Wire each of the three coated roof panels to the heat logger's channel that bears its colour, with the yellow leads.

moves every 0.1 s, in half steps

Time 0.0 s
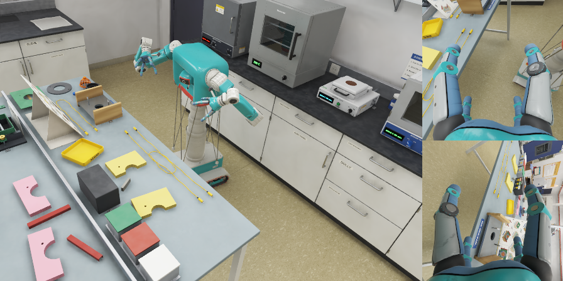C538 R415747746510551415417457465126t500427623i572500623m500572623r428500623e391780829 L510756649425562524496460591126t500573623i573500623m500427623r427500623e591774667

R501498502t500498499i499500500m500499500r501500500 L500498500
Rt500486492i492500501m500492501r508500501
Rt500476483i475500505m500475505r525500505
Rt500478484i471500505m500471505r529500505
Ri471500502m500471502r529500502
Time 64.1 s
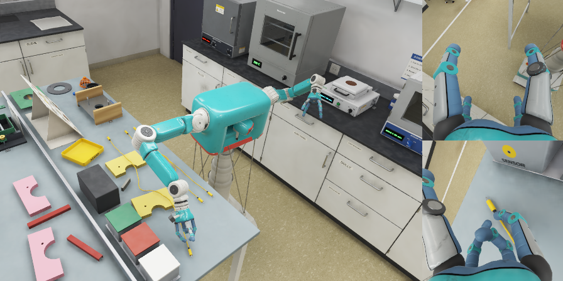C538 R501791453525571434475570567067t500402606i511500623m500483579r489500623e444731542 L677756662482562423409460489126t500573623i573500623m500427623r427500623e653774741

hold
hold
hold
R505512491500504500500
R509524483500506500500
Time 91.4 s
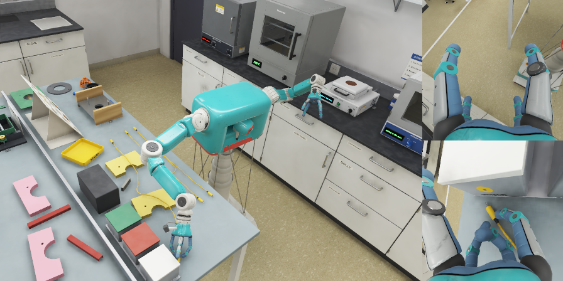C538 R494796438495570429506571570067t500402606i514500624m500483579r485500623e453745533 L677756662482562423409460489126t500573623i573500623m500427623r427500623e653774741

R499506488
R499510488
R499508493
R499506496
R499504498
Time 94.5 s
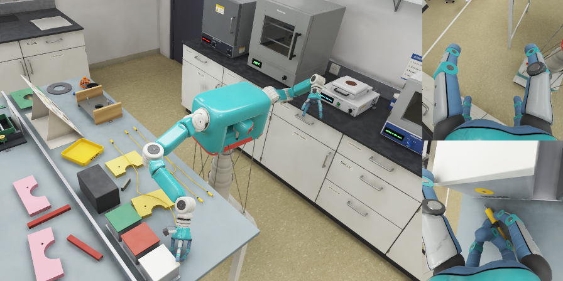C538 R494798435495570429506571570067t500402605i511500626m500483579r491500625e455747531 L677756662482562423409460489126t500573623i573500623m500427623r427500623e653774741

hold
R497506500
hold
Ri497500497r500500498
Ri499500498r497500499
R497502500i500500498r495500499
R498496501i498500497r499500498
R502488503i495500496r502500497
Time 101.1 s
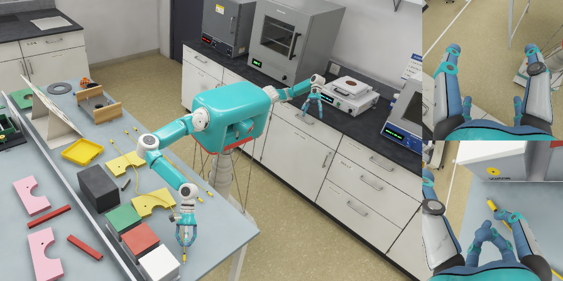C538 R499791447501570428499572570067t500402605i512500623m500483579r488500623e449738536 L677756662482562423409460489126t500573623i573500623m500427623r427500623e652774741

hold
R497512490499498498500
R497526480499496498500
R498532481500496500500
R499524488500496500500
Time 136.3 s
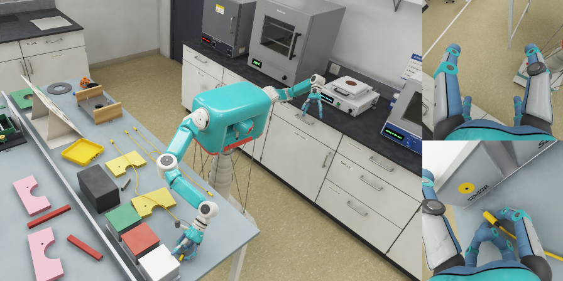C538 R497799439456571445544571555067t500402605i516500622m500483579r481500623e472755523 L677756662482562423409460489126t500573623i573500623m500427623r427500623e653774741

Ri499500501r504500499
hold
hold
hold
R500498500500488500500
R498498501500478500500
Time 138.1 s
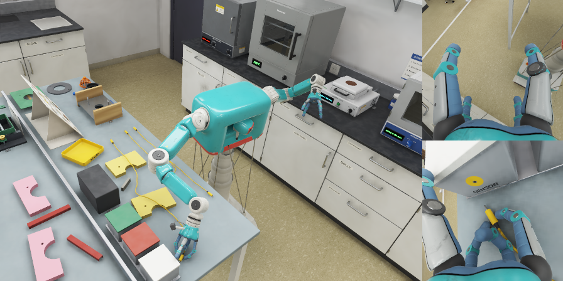C538 R497799439474571434525571566067t500402605i515500623m500483579r485500623e462752528 L677756662482562423409460489126t500573623i573500623m500427623r427500623e653774741

hold
Ri494500500r506500500
Ri496500500r504500500
Ri494500499r506500499
Ri492500498r508500498
Ri490500496r510500497
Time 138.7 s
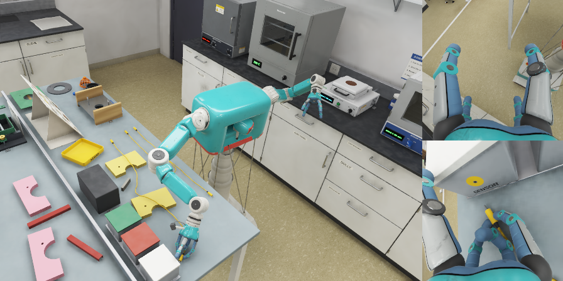C538 R497799439474571434525571566067t500402605i510500625m500483579r490500625e462752528 L677756662482562423409460489126t500573623i573500623m500427623r427500623e653774741

Ri488500494r512500495
Ri487500493r513500493
Ri488500493r512500493
hold
hold
R497498500
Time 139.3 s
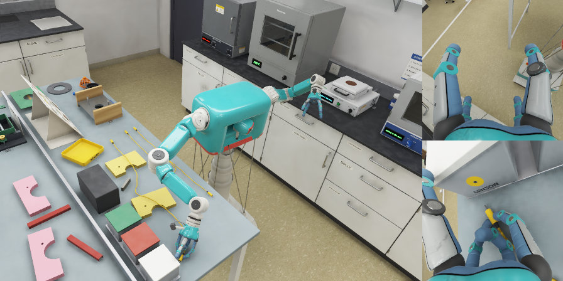C538 R497799439474571434525571566067t500402605i510500624m500483579r490500625e462752528 L677756662482562423409460489126t500573623i573500623m500427623r427500623e653774741

R498494501
R498490501
R500486500500502500500
R502480499500514500500
R504476499502526499500
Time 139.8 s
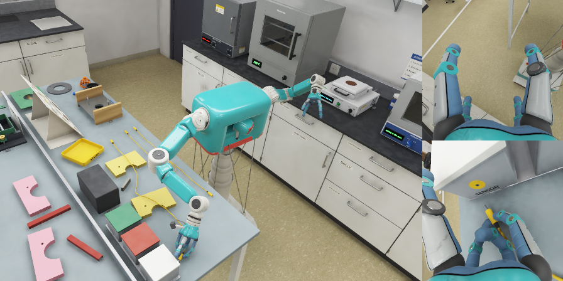C538 R496797439473571435526571566067t500402605i510500624m500483579r490500625e463751527 L677756662482562423409460489126t500573623i573500623m500427623r427500623e653774741

R506476498502532499500
R503478498500534500500
R500480497500534500500
R499480496500534500500
R497480492500532500500
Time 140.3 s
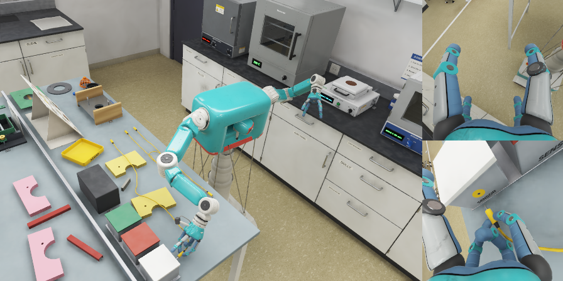C538 R497791438454572447547570554067t500402605i510500624m500483579r490500624e474752522 L677756662482562423409460489126t500573623i573500623m500427623r427500623e653774741

R497480492500530500500
R498486494500518500500
hold
hold
R498498501500500500500
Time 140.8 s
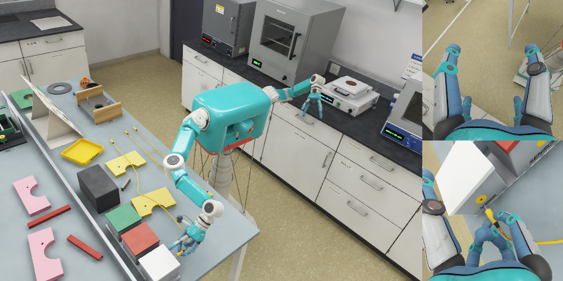C538 R496789437448572454554569547067t500402605i510500624m500483579r490500624e481752520 L677756662482562423409460489126t500573623i573500623m500427623r427500623e653774741

hold
hold
R496498498
R491498495
R488498491
R489496493
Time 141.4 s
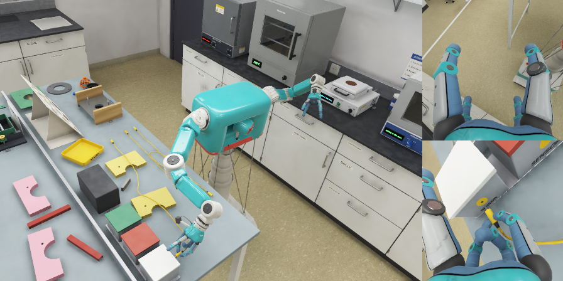C538 R495789436448572455554569547067t500402605i510500624m500483579r490500624e481752520 L677756662482562423409460489126t500573623i573500623m500427623r427500623e653774741

R495496497
R497498500
hold
hold
hold
R497496500
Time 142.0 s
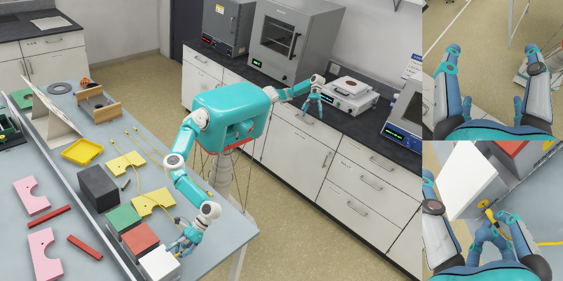C538 R494789436448572455554569547067t500402605i510500624m500483579r490500624e481752520 L677756662482562423409460489126t500573623i573500623m500427623r427500623e653774741

R495496497
R493496495
R496498495
hold
hold
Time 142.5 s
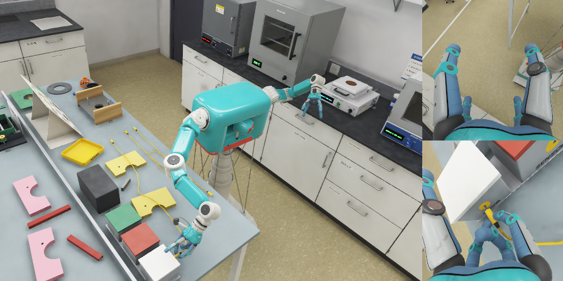C538 R493789435448572455554569547067t500402605i510500624m500483579r490500624e481752520 L677756662482562423409460489126t500573623i573500623m500427623r427500623e653774741

hold
hold
hold
R497498500
R494498499
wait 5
R496498498
hold
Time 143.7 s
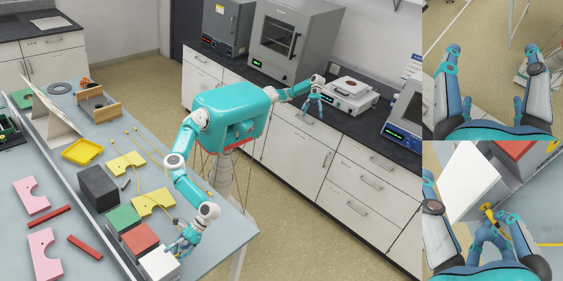C538 R493789434448572455554569548067t500402605i510500624m500483579r490500624e481751520 L677756662482562423409460489126t500573623i573500623m500427623r427500623e653774741

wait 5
R496498498
hold
hold
R496498498
hold
hold
hold
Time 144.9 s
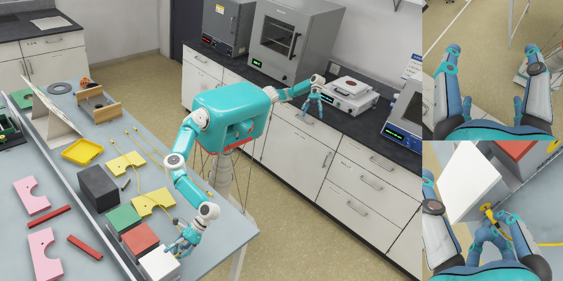C538 R493789434448572455554569548067t500402605i510500624m500483579r490500624e481751520 L677756662482562423409460489126t500573623i573500623m500427623r427500623e653774741

R496498498
R495498497
hold
hold
Ri503500501r496500501
hold
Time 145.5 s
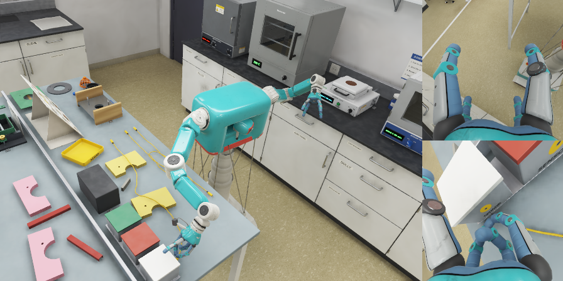C538 R492789434448572455554569547067t500402605i505500622m500483579r495500622e481751520 L677756662482562423409460489126t500573623i573500623m500427623r427500623e653774741

Rr497500501
Ri502500501
hold
hold
Ri505500500r495500500
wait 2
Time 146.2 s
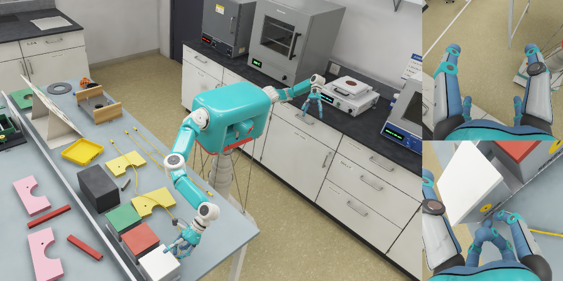C538 R492789434448572455554569547067t500402605i510500623m500483579r490500623e481751520 L677756662482562423409460489126t500573623i573500623m500427623r427500623e653774741

hold
hold
hold
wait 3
R501500512500488500500
R502502522500474500500
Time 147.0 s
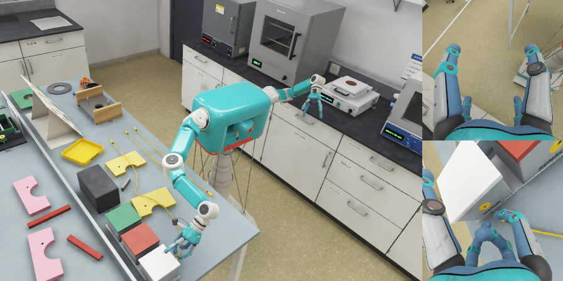C538 R493789434449572453553569549067t500402605i513500623m500483579r487500623e479751521 L677756662482562424409459489126t500573623i573500623m500427623r427500623e653774741

R499504524500470500500
R502504522500470500500
R505504519500468500500
R502502519500468500500
R501502517499470498500
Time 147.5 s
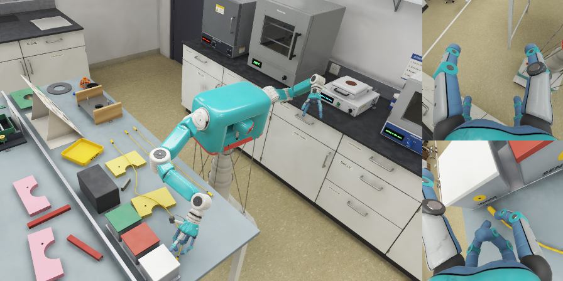C538 R493791440466571439534570563067t500402605i513500623m500483579r487500623e464750526 L677756662482562423409460489126t500573623i573500623m500427623r427500623e653774741

R502504519499470498500
R503504520500470500500e460476521
R503504523500472500500
R502502516500482500500
hold
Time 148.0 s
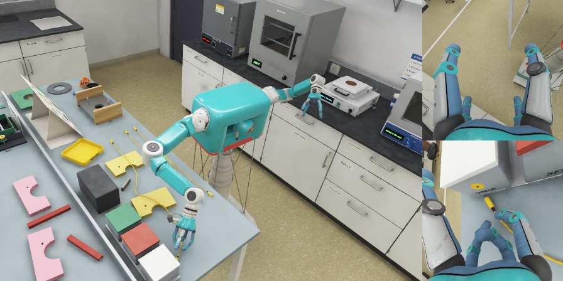C538 R495792444480571432520570568067t500402605i513500623m500483579r487500623e455745532 L677756662482562423409460489126t500573623i573500623m500427623r427500623e653774741

hold
hold
hold
R495504487500504500500
R490512475500506500500
R491518476
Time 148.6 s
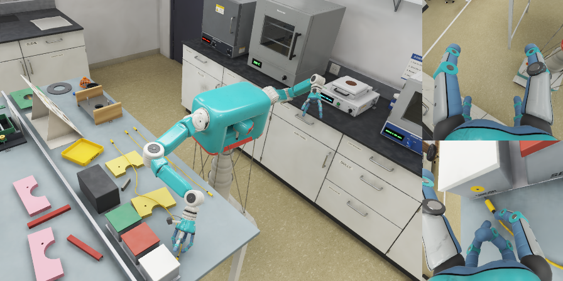C538 R494794441479571433522570568067t500402605i513500623m500483579r487500623e456746531 L677756662482562423409460489126t500573623i573500623m500427623r427500623e653774741

R493516485498502501500
R496508495
R499502498
hold
hold
hold
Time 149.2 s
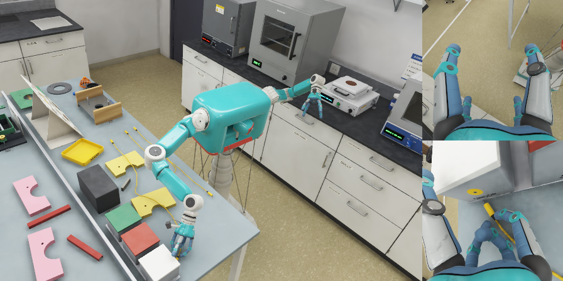C538 R493797439478571433522571567067t500402605i513500623m500483579r487500623e458748530 L677756662482562423409460489126t500573623i573500623m500427623r427500623e653774741

R499502498
R496508495
R496510495
R498508497
R498504497
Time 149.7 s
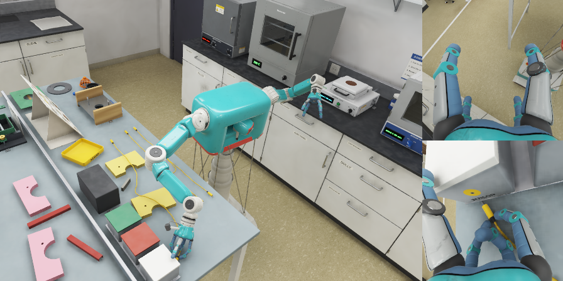C538 R492799438478571433522571567067t500402605i513500623m500483579r487500623e458750530 L677756662482562423409460489126t500573623i573500623m500427623r427500623e653774741

hold
hold
R500498500
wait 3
R501498502
hold
hold
Rr499500501
hold
Rr498500501
Ri494500500r500500501
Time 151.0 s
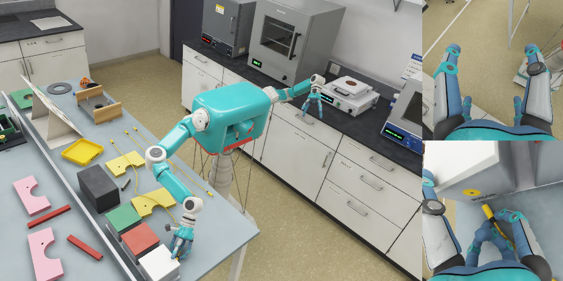C538 R492799438478571433522571567067t500402605i513500623m500483579r487500623e458750529 L677756662482562423409460489126t500573623i573500623m500427623r427500623e653774741

R498498501r508500500
hold
Rr508500499
Ri497500500r509500498
Ri495500499r510500497
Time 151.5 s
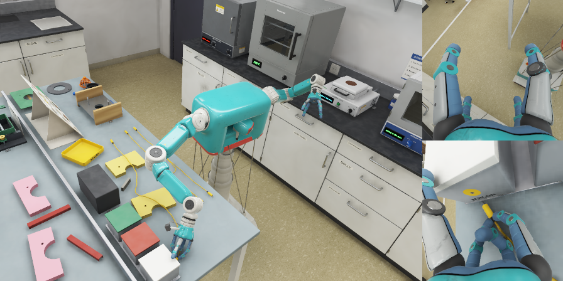C538 R492799438478571433522571567067t500402605i509500624m500483579r493500624e458750529 L677756662482562423409460489126t500573623i573500623m500427623r427500623e653774741

Ri493500498r510500496
Ri490500496r508500495
Ri488500493r502500497
Rr496500499
Rr495500500
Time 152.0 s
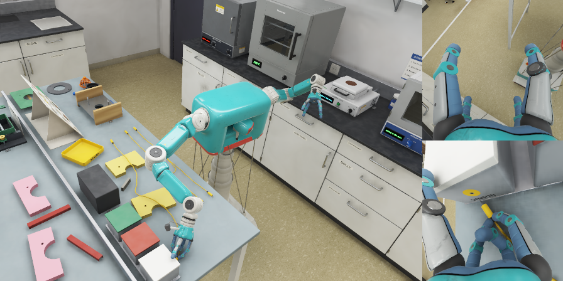C538 R492799438478571433522571567067t500402605i507500624m500483579r492500624e458750530 L677756662482562423409460489126t500573623i573500623m500427623r427500623e653774741

hold
hold
Ri504500502r507500498
Ri508500504r511500497
Ri511500505
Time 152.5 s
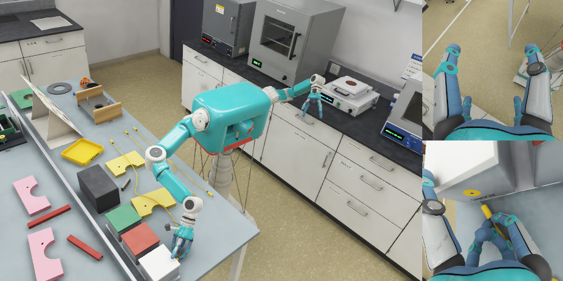C538 R492799438478570433522571567067t500402605i505500622m500483579r489500625e458750530 L677756662482562423409460489126t500573623i573500623m500427623r427500623e653774741

Ri510500504r509500497
Ri505500502r507500497
Ri500500499
Ri496500498
Rr502500499
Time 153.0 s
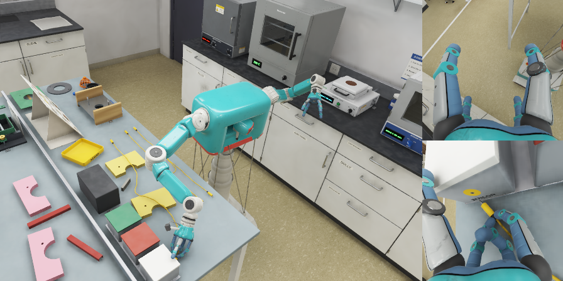C538 R492799438478570433522571567067t500402605i513500625m500483579r498500622e458750529 L677756662482562423409460489126t500573623i573500623m500427623r427500623e653774741

hold
hold
hold
R500498500i497500499r501500500
hold
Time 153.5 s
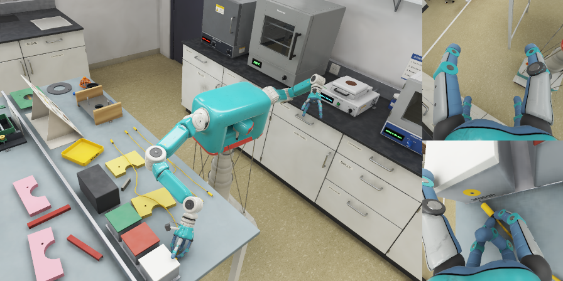C538 R492799438478571433522571567067t500402605i512500625m500483579r497500622e458750529 L677756662482562423409460489126t500573623i573500623m500427623r427500623e653774741

hold
Ri492500497r503500500
Rr501500500
Rr500500501
Rr499500500
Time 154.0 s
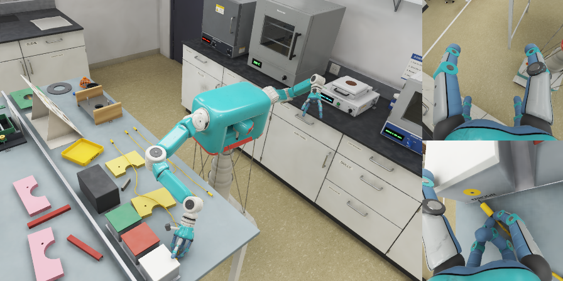C538 R492799438478571433522571567067t500402605i510500625m500483579r496500624e458750529 L677756662482562423409460489126t500573623i573500623m500427623r427500623e653774741

hold
Rr499500499
hold
hold
hold
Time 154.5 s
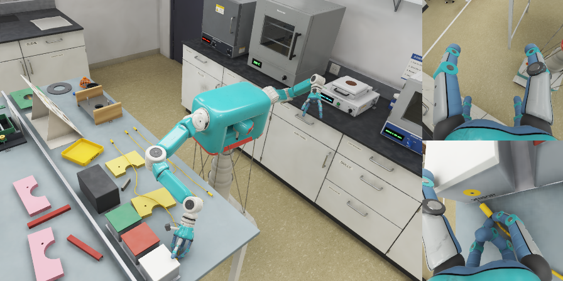C538 R492799438478571433522571567067t500402605i508500624m500483579r494500624e458750529 L677756662482562423409460489126t500573623i573500623m500427623r427500623e653774741

R500496500
R501494502
R504490505r503500499
R505488506i496500498r506500499
R509486508r505500499
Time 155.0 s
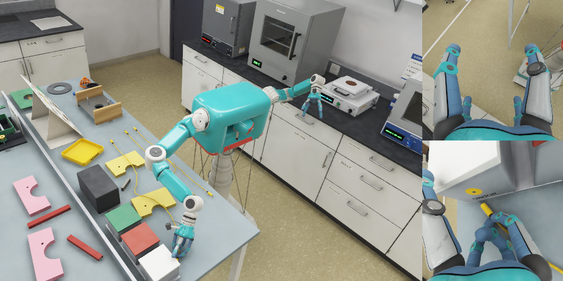C538 R493797439478571433522571567067t500402605i506500623m500483579r495500624e458749530 L677756662482562423409460489126t500573623i573500623m500427623r427500623e653774741

R510486510r501500499
R508488507r499500499
hold
Rr499500499
hold
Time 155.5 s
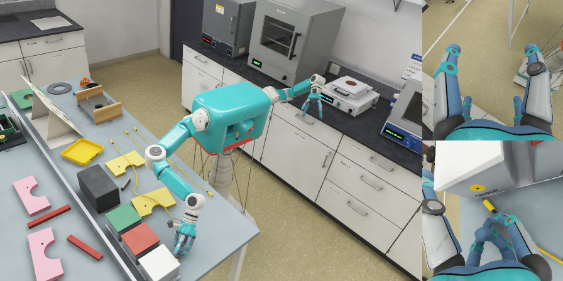C538 R495796440478571433522571567067t500402605i505500622m500483579r493500624e458748530 L677756662482562423409460489126t500573623i573500623m500427623r427500623e653774741

hold
Ri508500500r492500500
Rr492500500
Ri509500501r493500500
Ri507500502
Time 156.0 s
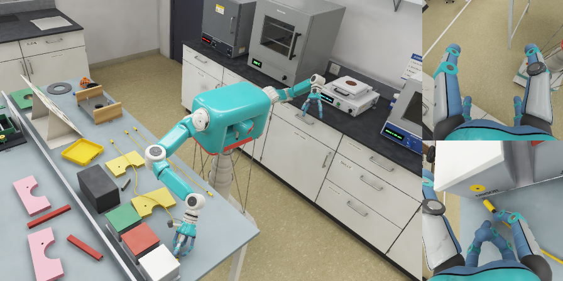C538 R495796440478571433522571567067t500402605i510500622m500483579r487500623e458748530 L677756662482562423409460489126t500573623i573500623m500427623r427500623e653774741

Ri504500501r499500500
hold
hold
hold
hold
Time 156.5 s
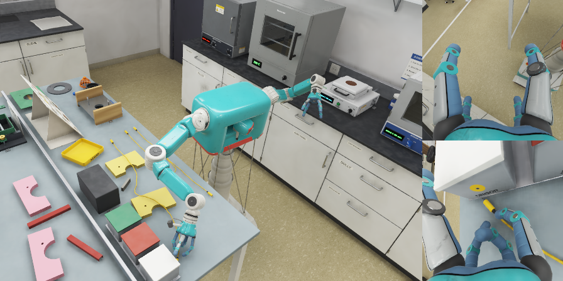C538 R495796440478571433522571567067t500402605i515500623m500483579r485500623e458748530 L677756662482562423409460489126t500573623i573500623m500427623r427500623e653774741

R494500492499488498500
R488502484499478498500
R482500481502480499500
R486500483502486499500
R493500491500492500500
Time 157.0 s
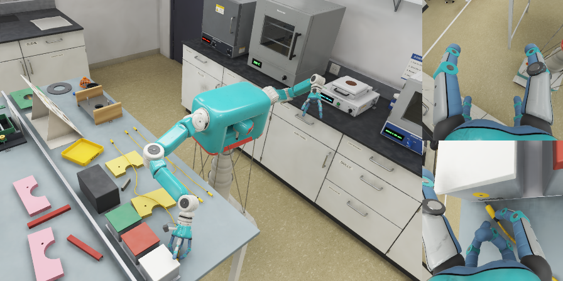C538 R492796436487571431513570570067t500402605i515500623m500483579r485500623e456747531 L677756662482562423409460489126t500573623i573500623m500427623r427500623e653774741

R496498498
hold
hold
R500498500
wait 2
R499502496
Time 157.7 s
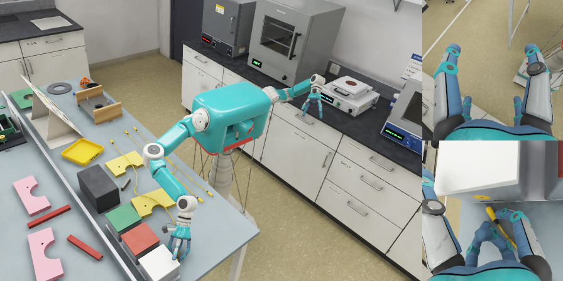C538 R492797436488571430512571570067t500402605i515500623m500483579r485500623e456747531 L677756662482562423409460489126t500573623i573500623m500427623r427500623e653774741

R498506491
R498508491
R499506493
R499502496
R498500497
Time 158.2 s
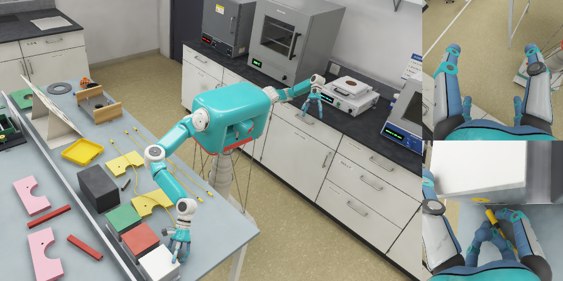C538 R491799434488571430512571570067t500402605i515500623m500483579r485500623e457749530 L677756662482562423409460489126t500573623i573500623m500427623r427500623e653774741

hold
hold
R501498502
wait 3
Ri494500500r507500500
hold
hold
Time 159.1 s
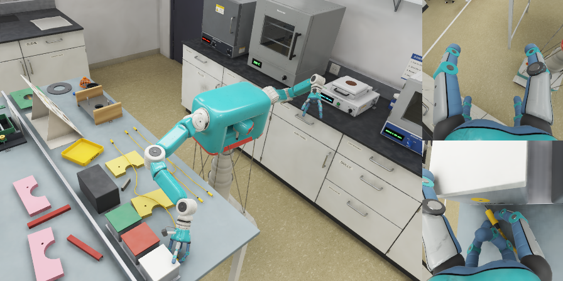C538 R491799434488571430512571570067t500402605i513500623m500483579r487500624e457749530 L677756662482562423409460489126t500573623i573500623m500427623r427500623e653774741

Ri496500500r508500498
Ri494500499r510500497
Ri491500497r511500495
Ri488500495r511500494
Ri485500493r510500494
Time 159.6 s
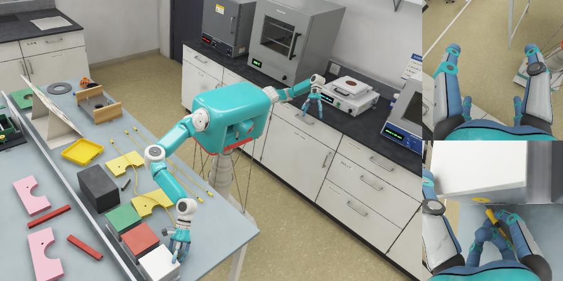C538 R491799434488571430512571570067t500402605i511500625m500483579r491500624e457749530 L677756662482562423409460489126t500573623i573500623m500427623r427500623e653774741

Ri484500491r508500495
Rr507500495
hold
hold
hold
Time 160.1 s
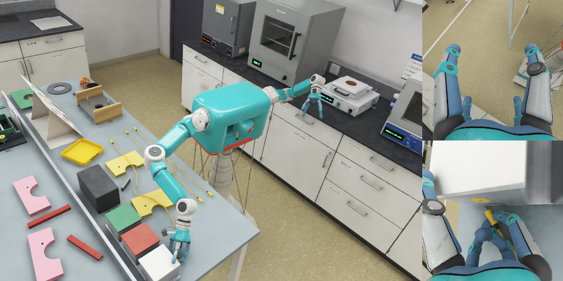C538 R491799434488571430512571570067t500402605i508500624m500483579r489500624e457749530 L677756662482562423409460489126t500573623i573500623m500427623r427500623e653774741

R501496502
R501494502
R502490503
R507484505
R509480508500508500500
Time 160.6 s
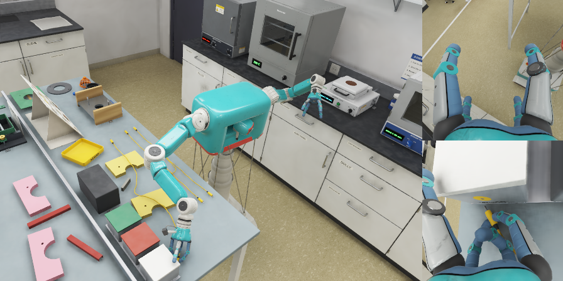C538 R492797434488571430512571570067t500402605i508500623m500483579r488500624e457749530 L677756662482562423409460489126t500573623i573500623m500427623r427500623e653774741

R512480509500518500500
R512484509500526500500
R511486507500532500500
R507488505500534500500
R507488502500534500500
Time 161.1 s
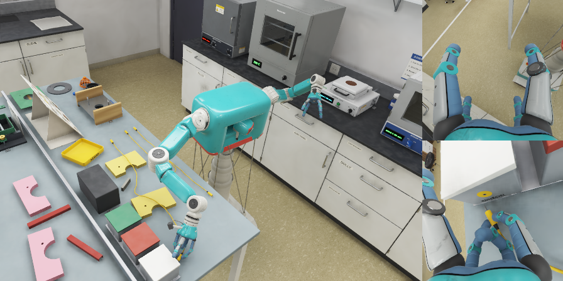C538 R495794436472571435529570565067t500402605i508500623m500483579r488500624e463750527 L677756662482562423409460489126t500573623i573500623m500427623r427500623e653774741

R507488502500534500500
R506488501500534500500
R504486502503534500500
R503486500503534500500
R502484499500534500500
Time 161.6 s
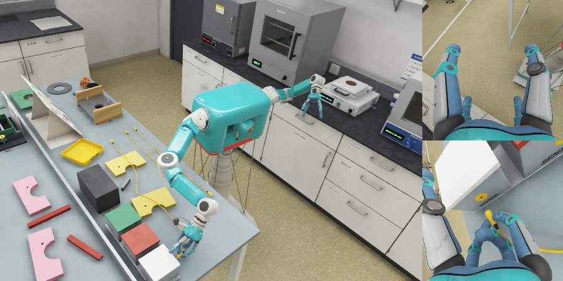C538 R496791437454572448548569554067t500402605i508500623m500483579r488500624e475752522 L677756662482562423409460489126t500573623i573500623m500427623r427500623e653774741

R500484497500530500500
R499488498500518500500
R500494500
hold
hold
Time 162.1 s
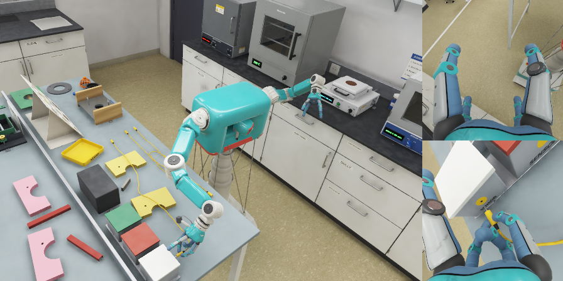C538 R496789437447572455555569547067t500402605i508500623m500483579r488500624e482752520 L677756662482562423409460489126t500573623i573500623m500427623r427500623e653774741

hold
R496498498
R491498495
R488498494
R491496495
R495496497
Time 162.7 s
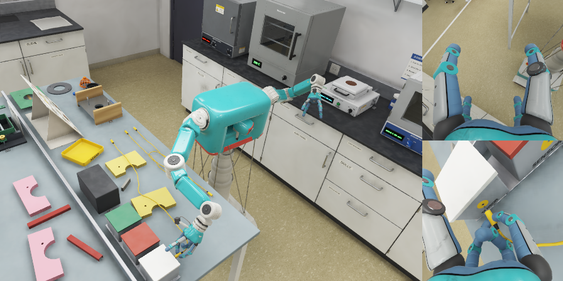C538 R494789435447572455555569547067t500402605i508500623m500483579r488500624e481752520 L677756662482562423409460489126t500573623i573500623m500427623r427500623e653774741

hold
hold
R497498500
R496498498
R495498497
R495498497
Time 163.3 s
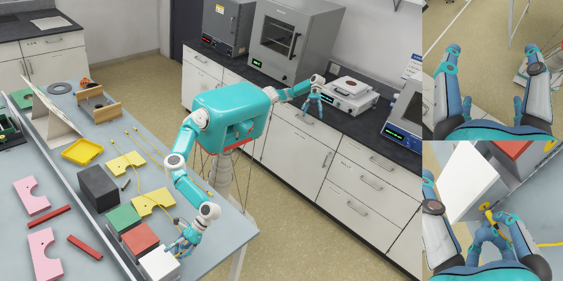C538 R493789435447572455555569547067t500402605i508500623m500483579r488500624e482751520 L677756662482562423409460489126t500573623i573500623m500427623r427500623e653774741

R496498498
R496498498
hold
hold
hold
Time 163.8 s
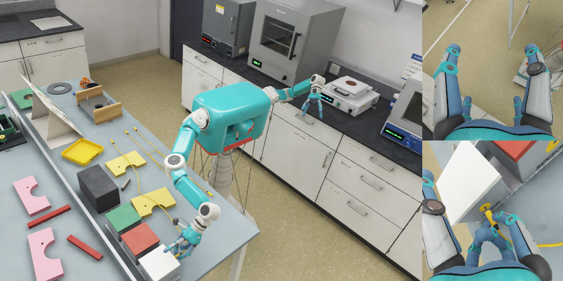C538 R493789434447572455555569547067t500402605i507500623m500483579r488500624e482751520 L677756662482562423409460489126t500573623i573500623m500427623r427500623e653774741

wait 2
Ri508500500r497500499
Rr493500499
Ri508500500r492500500
Ri506500501r496500500
Ri501500501r502500500
